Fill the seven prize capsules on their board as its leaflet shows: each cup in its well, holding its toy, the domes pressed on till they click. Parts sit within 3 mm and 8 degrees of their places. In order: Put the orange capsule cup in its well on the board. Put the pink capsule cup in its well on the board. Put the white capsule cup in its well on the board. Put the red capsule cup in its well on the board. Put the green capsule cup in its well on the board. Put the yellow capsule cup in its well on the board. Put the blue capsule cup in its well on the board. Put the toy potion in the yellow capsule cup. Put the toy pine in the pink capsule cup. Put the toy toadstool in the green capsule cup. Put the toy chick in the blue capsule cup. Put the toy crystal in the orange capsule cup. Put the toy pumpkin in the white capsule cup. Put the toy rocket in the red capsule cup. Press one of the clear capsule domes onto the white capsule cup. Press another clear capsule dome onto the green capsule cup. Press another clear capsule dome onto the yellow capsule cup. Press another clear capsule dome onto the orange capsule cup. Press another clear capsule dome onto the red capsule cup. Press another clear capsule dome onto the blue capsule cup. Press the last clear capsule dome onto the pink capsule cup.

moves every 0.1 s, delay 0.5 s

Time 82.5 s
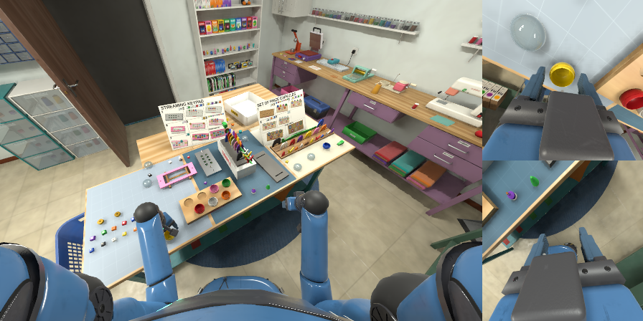C548 R558669339499591541600500501063e555656246 L418698315501600499559500580067e449656244 E500549

hold
hold
hold
hold
L500498500
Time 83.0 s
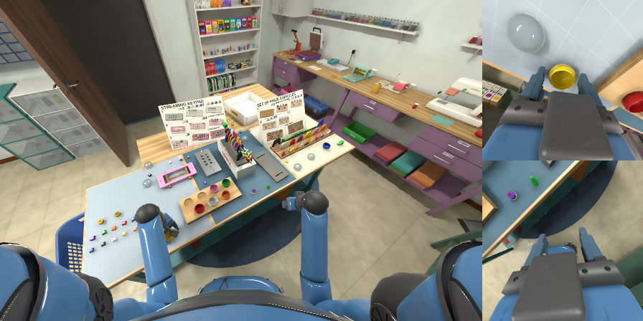C548 R558669339499591541600500501063e555656246 L418699315501600500559500580067e450656244 E500549

L500490500
L500481500501500501500
L499470501505500502500
L499463502508500504500
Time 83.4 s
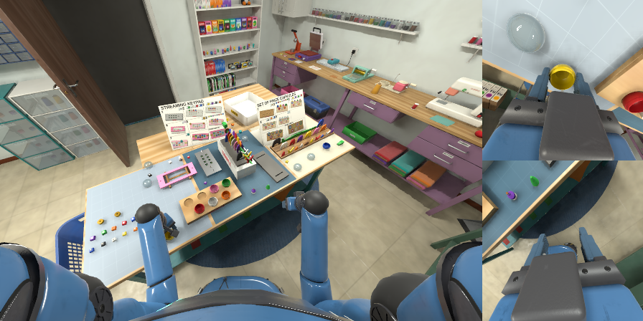C548 R557669339499591541600500501063e555656246 L418699315501600500559500580049e450656244 E500549

L499467502509500504500
L500476501507500503500
L500488501
L500497501501500500500
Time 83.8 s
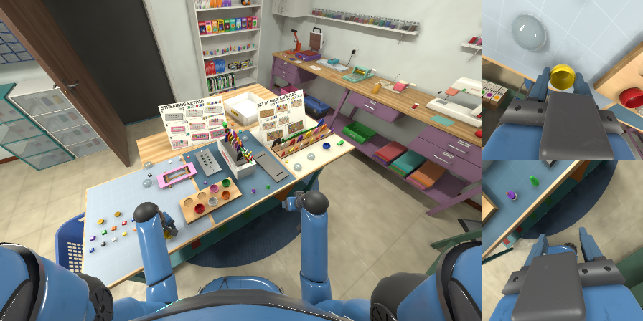C548 R558669339499591541600500501063e555656246 L418695315500600500559500580049e449656244 E500549

hold
hold
L505500509502505501500
L510500518503511502500
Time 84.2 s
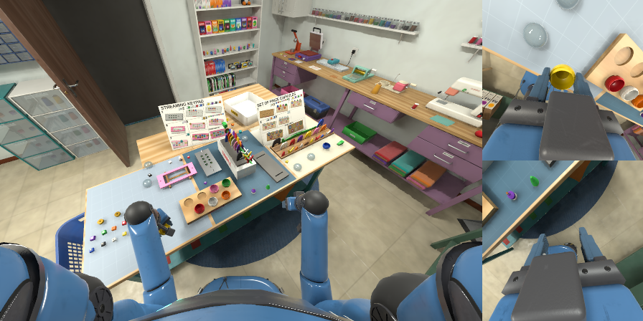C548 R557669339499591541600500501063e555656246 L417681316495599512560493580049e450656243 E500549

L514500524502515502500
L516500527500517502500
L517500528499517502500
L517500528499517501500
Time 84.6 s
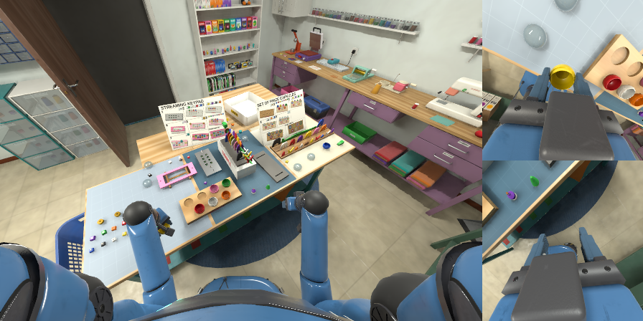C548 R558669339499591541600500501063e555656246 L417680316495599513560493580049e450656242 E500549

L518500529499517501500
L518500530499517501500
L519500531499517501500
L520500531499516501500
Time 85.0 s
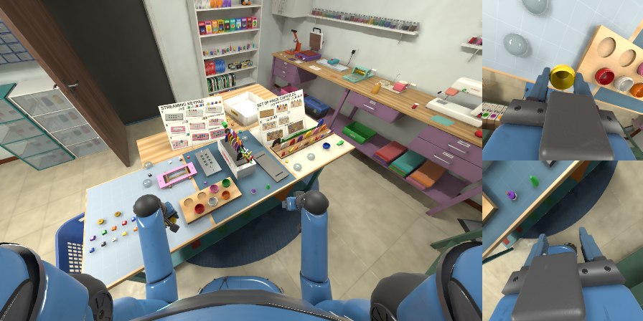C548 R557669339499591541600500501063e555656246 L422680325495598517573492568049e448656247 E500549

L520500532498516501500
L520501533497517501500
L520501533496517501500
L520500531496515501500
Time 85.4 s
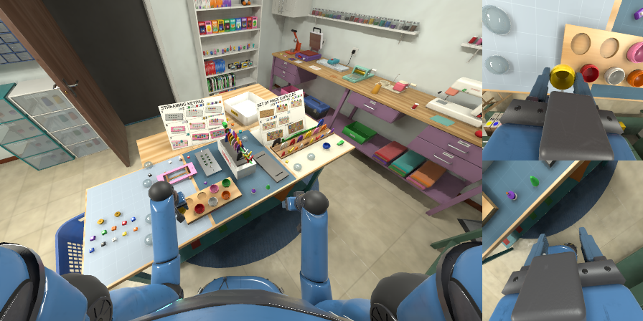C548 R557669339500591541600500501063e555656246 L431681339497599516590496544049e446656258 E500549

L516499525497512500500
L511499518498509500500
L506499509499505500500
R500499499
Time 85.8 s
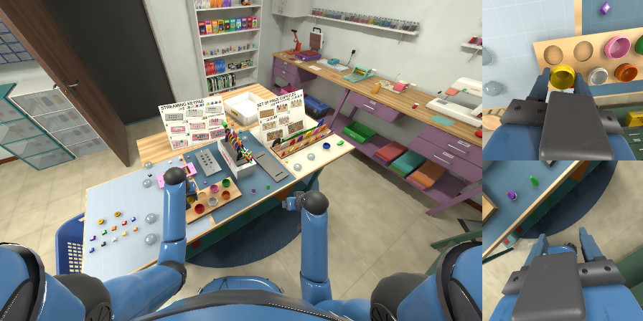C548 R557669339500591541600500501063e555656246 L440681353499599513598499520049e446653272 E500549

hold
hold
L500500500
hold
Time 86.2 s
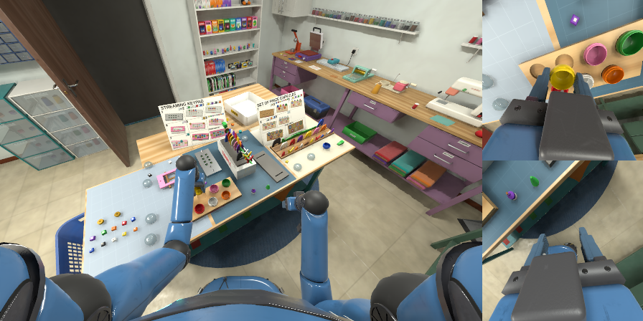C548 R557669339499591541600500501063e555656246 L447681365499600507600501501049e447649285 E500549

L500505500499500500500
L500512499497500500500
L500518499496499500500
L500522499496499500500
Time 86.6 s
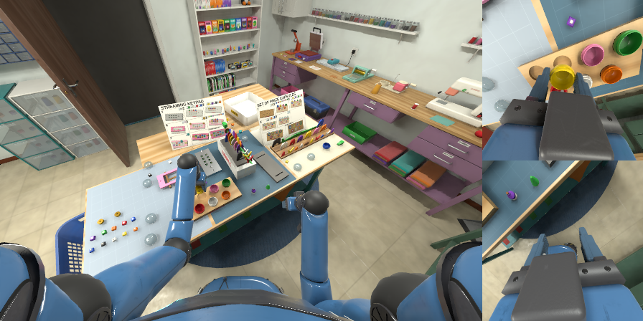C548 R558669339499591541600500501063e555656246 L447681365500600507600500499049e447649286 E500549

L500521499497500499500
L500517499
L500513499499500500500
L500509499
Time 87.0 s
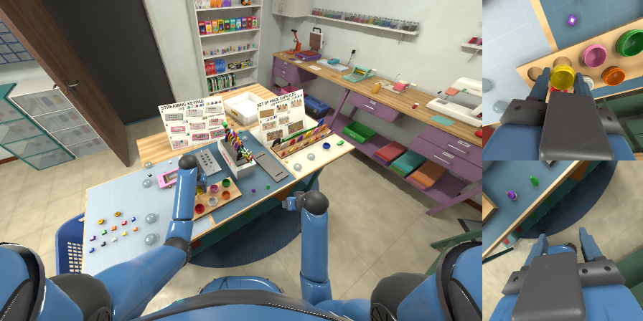C548 R558669339499591541600500501063e555656246 L447685365500600504600500500049e447649286 E500549

L500505500500500500514
hold
hold
L500500500
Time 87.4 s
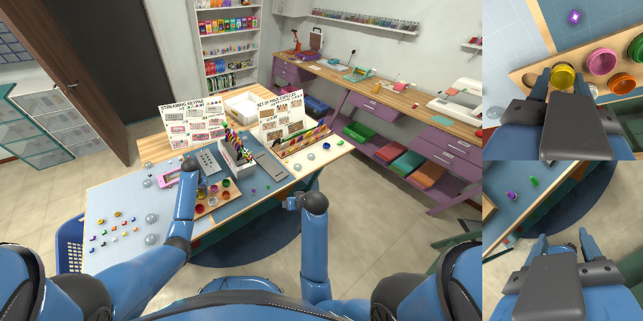C548 R558669339499591541600500501063e555656246 L447693365500600500600500500049e447648286 E500549

hold
hold
L500495500
L500486500
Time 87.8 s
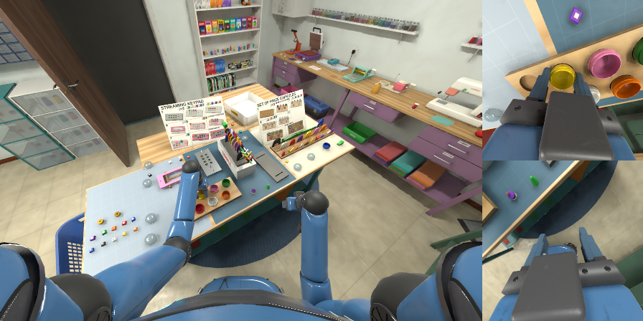C548 R558669339499591541600500501063e555656246 L447695365500600500600500500049e447648286 E500549

L500478500
L500474500
L500474500502500500500
L500477501504500500500
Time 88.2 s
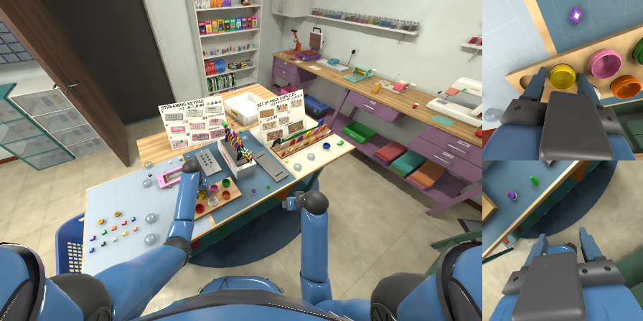C548 R558669339499591541600500501063e555656246 L447695365500600500600500500063e447648286 E500549

L500485501504500500500
L500493500
hold
hold
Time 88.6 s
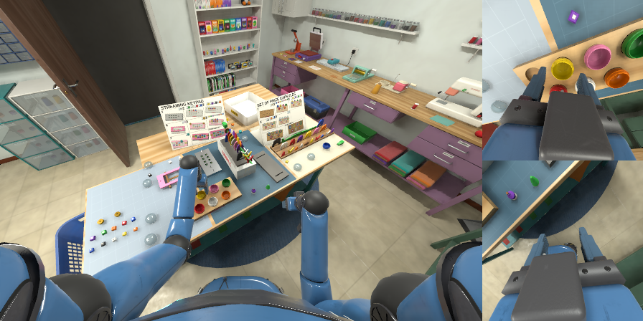C548 R558669339499591541600500501063e555656246 L447687365500600500600500500063e447648287 E500549

L499488502507500500500
L498473504514500500500
L498461503517500500500
L497453503518500500500
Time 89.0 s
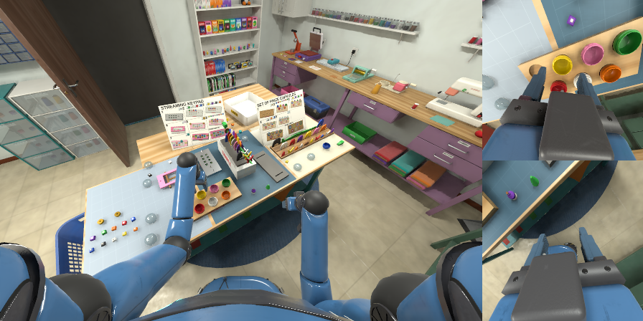C548 R558669339499591541600500501063e555656246 L447680365500600505600500500063e447648287 E500549

L497449503518500499500
L497447504518500499500
L496448504519500500500
L496449503519500500500
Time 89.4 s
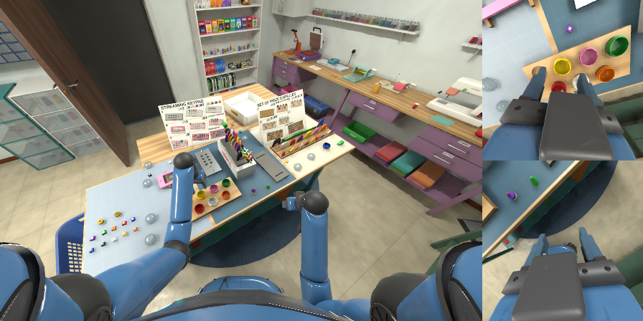C548 R558669339499591541600500501063e555656246 L447675366500599515600500500063e447649284 E500549

L496449503518499500500
L496449503518499501500
L497450503519500501500
L497452503518500500500
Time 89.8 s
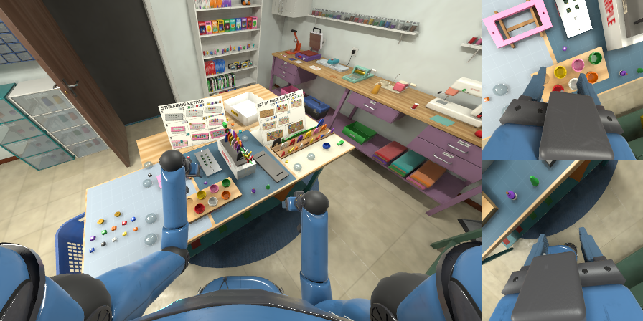C548 R558669339499591541600500501063e555656246 L445650368501589545600499500063e446650282 E500549

L497462502514500500500
L498473501510500500500
L499485501506500500500
hold
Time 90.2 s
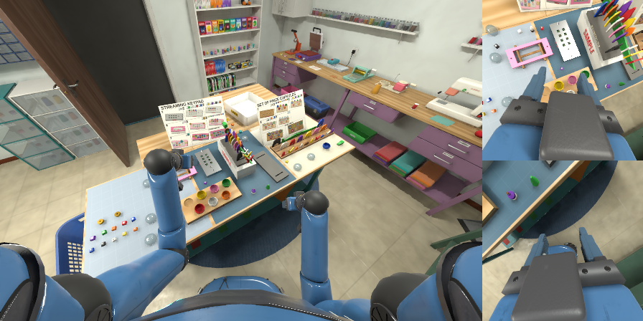C548 R558669339499591541600500501063e555656246 L444627369500573568600500500063e446650283 E500549

hold
hold
B501499500
B503495500
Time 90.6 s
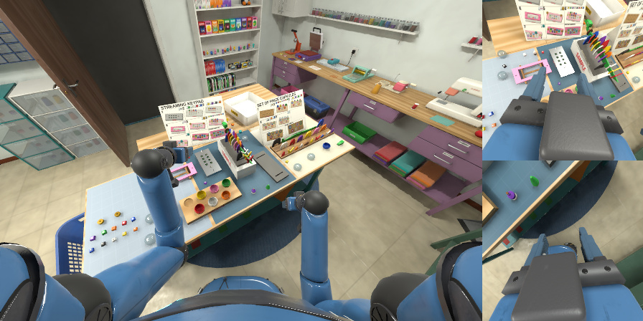C548 R558669339499591541600500501063e555656246 L443612370500559581600500500063e445649285 E500549

B507489499
B510483497
B514478496
B517473495
B521468495
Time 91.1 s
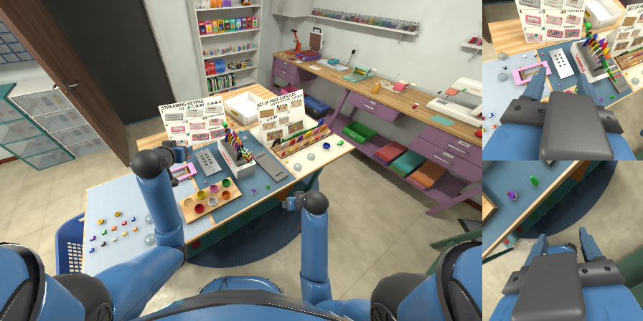C548 R558669339500591541600500501063e555656246 L443612370500558581600500500063e445649285 E500549

B523464494
B526459493
B528455492
B531451492
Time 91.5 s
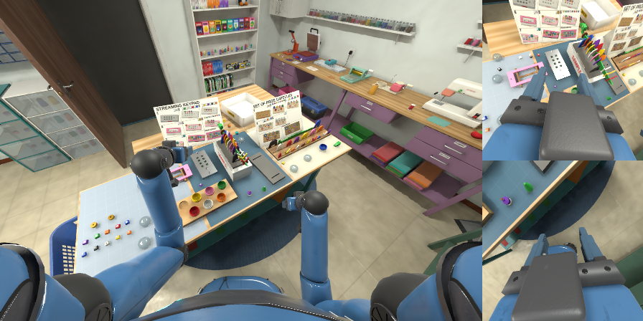C548 R558669339500591541600500501063e557656247 L443612370500558581600500500063e447649287 E500549

B533448492
B535446491
B536444490
B536442490
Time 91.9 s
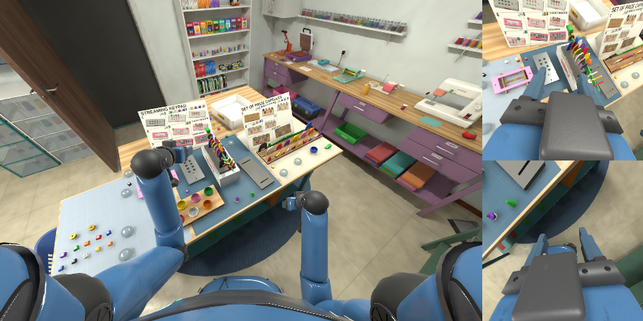C548 R558669339500591541600500501063e558656248 L443612370500558581600500500063e448649287 E500549

B537440490
B538439490
B539439490
B538439490
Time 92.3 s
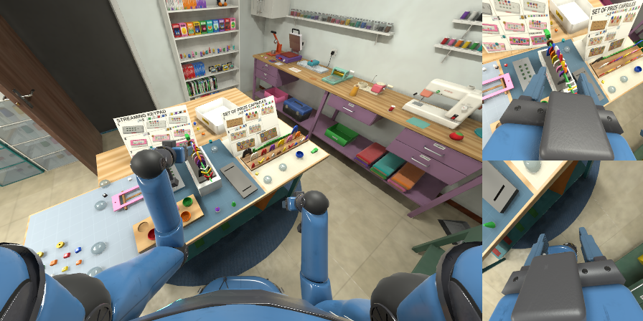C548 R558669339500591541600500501063e555656246 L443612370500558581600500500063e445649285 E500549

B538440490
B537442490
B535444491
B533446491
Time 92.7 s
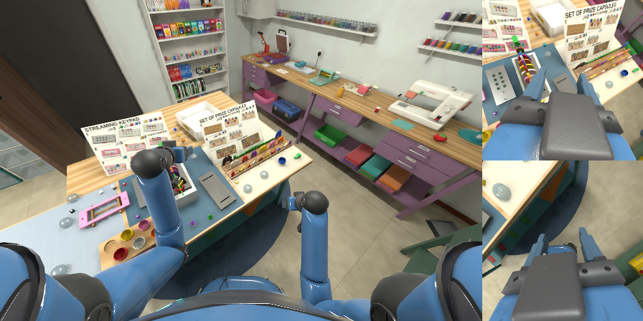C548 R558669339500591541600500501063e555656246 L443612370500558581600500500063e445649285 E500549

B532450491
B530453492
B528456493
B525460494
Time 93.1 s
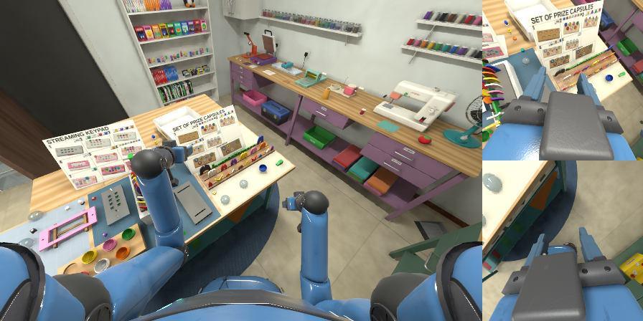C548 R557669339499591541600500501063e558656248 L443612370500558581600500500063e448649287 E500549

B522465494
B519470495
B517475496
B513480497
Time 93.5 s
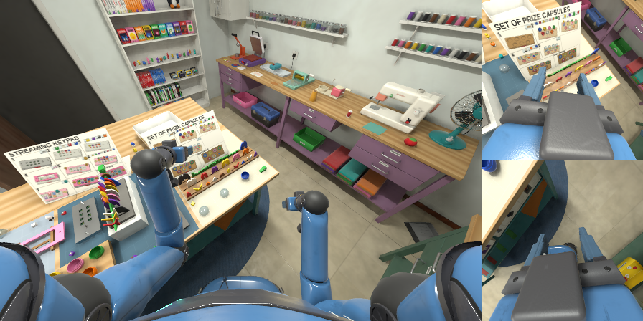C548 R557669339499591541600500501063e554656246 L442612370500558581600500500063e444649285 E500549

B509485497
B506491498
hold
hold
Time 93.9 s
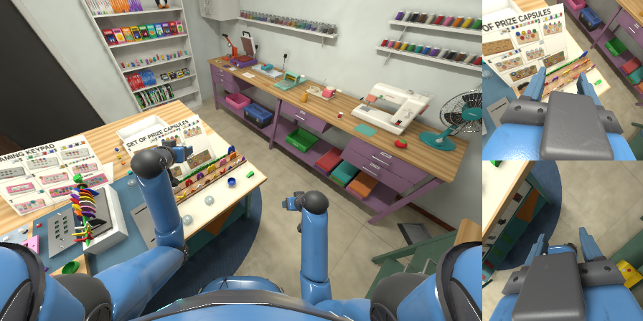C548 R557669339499591541600500501063e554656246 L442612370500558581600500500063e444649285 E500549

hold
L505511502497499498500
L514524506493499497504
L521534508490498496500
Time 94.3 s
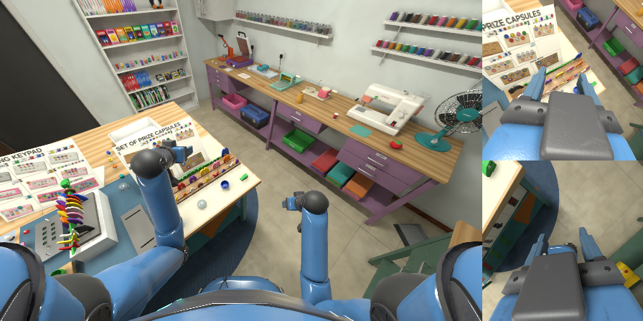C549 R557669339499591541600500501063e554656245 L442612369500558581600500500063e444649285 E500549

L524542509487497495506
L525546510486497495500
L524547510486496495508
L524547509486495496500
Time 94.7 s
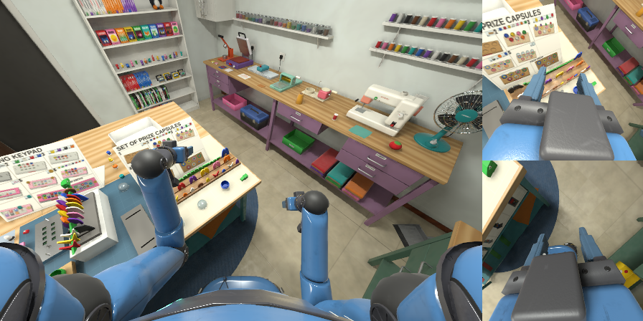C548 R558669339500591541600500501063e556656246 L444614370500560580600499501063e446649285 E500549

L525546509486495497500
L526546510487494498500
L525546510487494499503
L524546509487493499500
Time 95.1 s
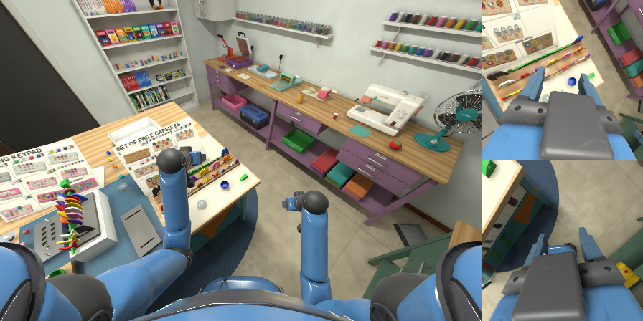C548 R557669339499591541600500501063e555656246 L453632374502573568600492506069e449650283 E500549

L523546508487492500500
L520546507488492501500
L517544506489492501500
L511535504492493501500
